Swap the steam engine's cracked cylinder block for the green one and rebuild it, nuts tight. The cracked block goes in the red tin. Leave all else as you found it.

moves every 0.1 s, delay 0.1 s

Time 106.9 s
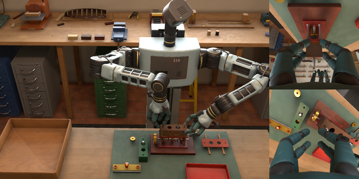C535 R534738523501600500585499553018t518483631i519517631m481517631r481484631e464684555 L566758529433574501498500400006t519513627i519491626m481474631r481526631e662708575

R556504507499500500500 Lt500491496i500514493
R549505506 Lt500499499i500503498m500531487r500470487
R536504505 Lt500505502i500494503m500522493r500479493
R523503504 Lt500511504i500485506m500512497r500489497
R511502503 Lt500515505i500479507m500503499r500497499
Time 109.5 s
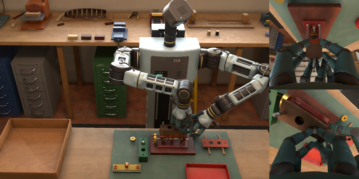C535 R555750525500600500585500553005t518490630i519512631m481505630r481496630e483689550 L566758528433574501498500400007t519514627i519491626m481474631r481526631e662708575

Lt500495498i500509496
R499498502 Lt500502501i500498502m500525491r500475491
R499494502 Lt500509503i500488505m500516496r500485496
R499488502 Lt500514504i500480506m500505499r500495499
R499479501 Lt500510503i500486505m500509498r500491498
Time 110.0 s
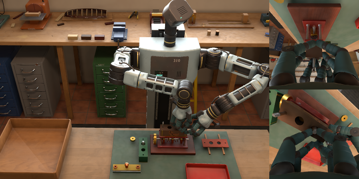C535 R555749525500600500585500553005t518490630i519512631m481505630r481496630e482688550 L566758528433574501498500400006t519514627i519492626m481473631r481526631e662708575

R499470501 L499500502t500496499i500505498m500523493r500478493
R499463501 L499500502t500483493i500524488m500535484r500466485
R496460500 Lr500466485
R484463490 Lt500491496i500514493r500466485
R468475479 Lt500499500i500502499m500530487r500469487
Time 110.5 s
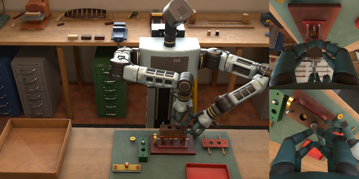C535 R554736524500600499585500553005t518491630i519512631m481505630r481496630e482682552 L566758529433574501498500400000t519509625i519498622m481475631r481526631e662708575

R455495473 Lt500505502i500493503m500521493r500478493
R449511473 Lt500508504i500489505m500516496r500484496
R448523479 Lt500511504i500485506m500510498r500489498
R449528485 Lt500516504i500479506m500499500r500500499
R450533489 Lt500518502i500476504m500492500r500507500
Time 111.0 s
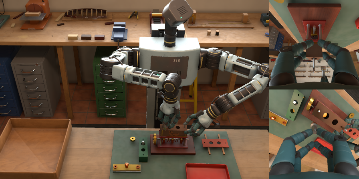C535 R535737513500600500585500553005t518491630i519512631m481505630r481496630e467686553 L566758529433574501498500400017t519519629i519486628m481473631r481527631e662708575

R452533491 Lm500491500r500509500
R457533493 Lm500492500r500509500
R464530494 Lm500496500r500504500
R475528496t500520489i500466478 Lm500499500
R485526498
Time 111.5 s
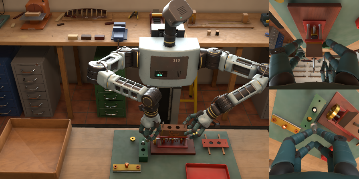C535 R515751509500600500585500553005t518491630i519512631m481505630r481496630e455693557 L566758529433574501498500400053t519535631i519466631m481465631r481536631e662708575

R493522500
R497516500 L499499501
R499509501 L496498501
L491496501
L483494502499500498500
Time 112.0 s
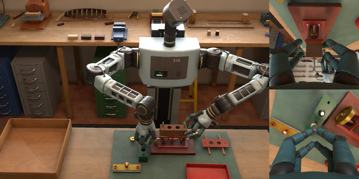C535 R513760508500600500585500553005t518491630i519512631m481505630r481496630e454696557 L565757529433574501498500400053t519535631i519465631m481465631r481536631e662708574

L475492502499500495500
L473493502500500485500
L475495502500500474500
L477498501499500466500
L478500501498499464500
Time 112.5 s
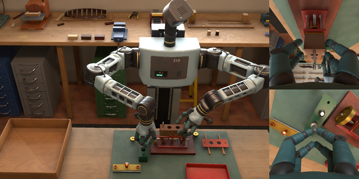C535 R513760508500600500585500553005t518491630i519512631m481505630r481496630e454696557 L555755529450587502497500400053t519535631i519465631m481465631r481536631e648700560

L478500501498499466500e432466465
L481500502499499469500
L486500502499500476500
L490500502499500484500
L496500502499500492500
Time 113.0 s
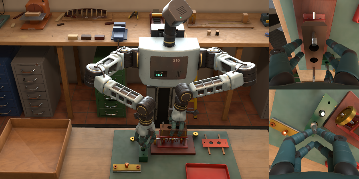C535 R512760508500600500585500553005t518491630i519512631m481505630r481496630e454696557 L548756529495600500498500400053t519535631i519465631m481465631r481536631e622689549

L499500501
L501500501500500499500
hold
hold
hold
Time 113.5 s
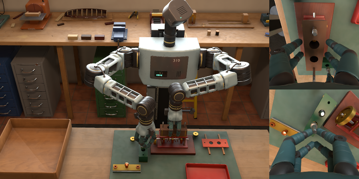C535 R513760508500600500585500553005t518491630i519512631m481505630r481496630e454696557 L547756529500600500498500400053t519535631i519465631m481465631r481536631e620689549

hold
R501499501
R502499501 L502500501
Rt501520490i500465477
hold
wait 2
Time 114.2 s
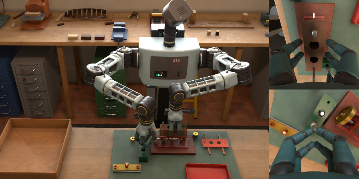C535 R513760508500600500585500553005t519490630i519511631m481505630r481496630e454696557 L548756529500600500498500400053t519535631i519465631m481465631r481536631e620689549

hold
R501501501 L500499501
R502502501
R502504501
R501504501 Lt500488500i500512500m500512500r500488500
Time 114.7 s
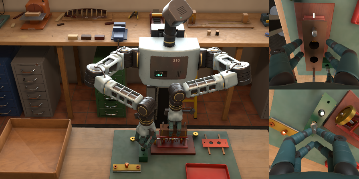C535 R513760508500600500585500553005t519490630i519511631m481505630r481496630e454696556 L548756529500600500498500400053t519535631i519465631m481465631r481536631e620689549

R500505501
R500505501 Lt500489500i500511500m500511500r500488500
R500506501 Lt500495499i500509498m500509498r500492498
R500506501501500499500 L500500502t500486496i500522493m500522493r500480494
R500506501 Lt500478491i500534485m500534485r500468486
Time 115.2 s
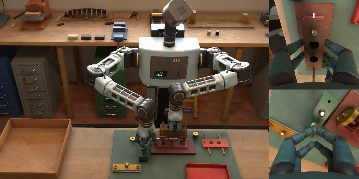C535 R513763508500600500585500553005t519490630i519511631m481505630r481496630e454698556 L548756529500600500498500400038t519527631i519473631m481473631r481527631e620689549

R499507500501500498500 Lt500477491i500534485m500534485r500467486
R499507501 Lr500468486
R499508501501500499500 L500499501t500478492
R500509501e502501499
R500509501
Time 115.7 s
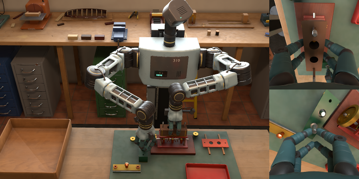C535 R513766508502600502585497552005t519490630i519511631m481505630r481496630e454699556 L548757529500600500498500400036t519526630i519474631m481474631r481526631e620689549

R500508501
R500508502
R500509502
R500509502
R500509501
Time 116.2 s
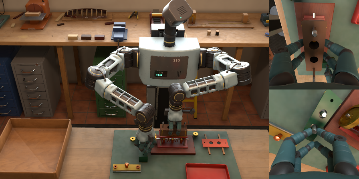C535 R513769508502600502585497552005t519490630i519511631m481505630r481496630e455700556 L548757529500600500498500400036t519526630i519474631m481474631r481526631e620689549

R500508501
R500507501t499520490i501466477
Ri501466477
R500504501i501466477
Rt500512495i501479489m500483490r500517490
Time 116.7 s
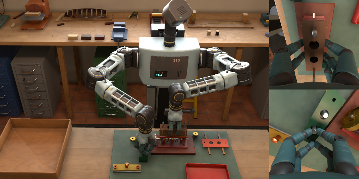C535 R513771508502600502585497552005t518490630i519511631m481505630r481496630e455701556 L548757529500600500498500400036t519526630i519474631m481474631r481526631e620689549

R500500502t501501499i500498499m500498499r500502499
R500499502t501498500i500502500m500502500r500498500
Rt500496500i500504500m500504500r500496500
Rt500495500i500505500m500508500r500491500
Rt500494500i500505500m500508500
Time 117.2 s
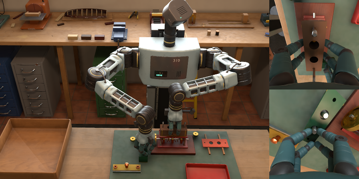C535 R513771508502600502585497553012t519486631i519514631m481509630r481492630e454701556 L548757529500600500498500400036t519526630i519474631m481474631r481526631e620689549

Rt500498500i500502500r500493500
hold
Ri500499500
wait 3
R501494501 L500493502t500474489i500540480m500539480r500462481
R500489501500501500500t500493500i500507500m500508500r500493500 L500486502t500462478i500553460m500553460r500448461
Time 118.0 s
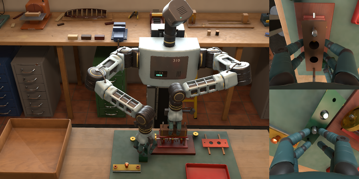C535 R513771508502600502585497553017t519484631i519517631m481516631r481484630e454701556 L548757529500600500498500400036t519526630i519474631m481474631r481526631e620689549

R500483503500503500500t500481500i500518500m500519500r500481500 L500477502t500459475i500555454m500555454r500446455
R499481507500508500500 L500470502i500556453m500555453r500446455
R497486513499519501500r500487500 L500461502
R496493518499529501500t500496500m500506500 L500454502
R496498521499534501500 L500447502
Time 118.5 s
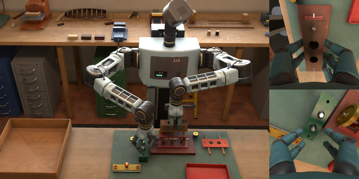C535 R512765511502600501592498539052t519465631i519533631m481533631r481467631e452697558 L548745529500600500498500400034t519524630i519474631m481474631r481525630e621683551

R496500520499533501500 L502448499
R497500516500526501500 L512463483500501500500
R498500511500517501500 L525481464
R499500505500509501500 L535497451
L538505447
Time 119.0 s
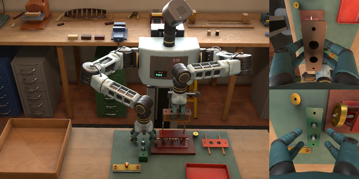C535 R511765517500600499600500500054t519465631i519535631m481535631r481465631e448696560 L552729521500600500497500400034t519524630i519474631m481474631r481525630e623681552

L538509447
R500499502 L538509448499501500500
L537509448
L537511449
L534521452
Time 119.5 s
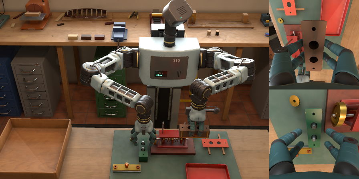C535 R511765517500600499600500498054t519465631i519535631m481535631r481465631e448696560 L569733497499600501496501400034t519524630i519474631m481474631r481525630e623686550

L531531457499501499500
L523544467
L517553477
L511554486
L508549491
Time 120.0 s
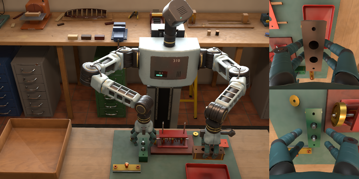C535 R511765517500600499600500498054t519465631i519535631m481535631r481465631e448696560 L580751480500600501495501400034t519524630i519474631m481474631r481525630e619697547

L505537495
L503524497
L501511500
hold
hold
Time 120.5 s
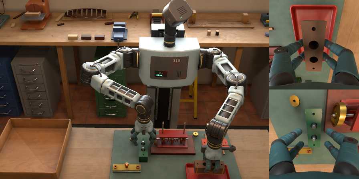C535 R511765517500600499600500498054t519465631i519535631m481535631r481465631e448696560 L582764478500600500495500400034t519524630i519474631m481474631r481525630e618702546

L500498502
hold
R500500502 Li500556451
R500504502 L500502502
R500508502 L501506502
R500515502501500499500 L501512502
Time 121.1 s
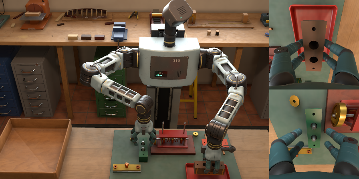C535 R511766518500600499600500498054t519465631i519535631m481535631r481465631e448697560 L582765478500600500495500400034t519524630i519474631m481474631r481525630e618703546

R500519502 L502516502
R500521502 L501518503
R500519501 L501517502
R500516501 L500514503
R500512502t500506500i500494500m500494500r500506500e504504497 L500510502
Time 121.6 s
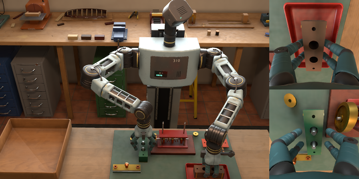C535 R511774518501600501600499498054t519465631i519535631m481535631r481465631e449701559 L583774478500600500495500400034t519524630i519474631m481474631r481525630e618707546

R500508502t500512500i500488500m500488500r500512500e503501498 L500506502
R500505502t500512500i500488500m500488500r500512500 L500505502t500468485i500548468m500548469r500454471
Rt500505499i500491498m500491498r500509498 Lt500488497i500520494m500519494r500482494
Rt500519493i500471488m500471489r500529489 L501501502t500501500i500499500m500499500r500501500
R500501501t500535483i500451468m500451469r500549469 Lt500503500i500497500m500497500r500503500
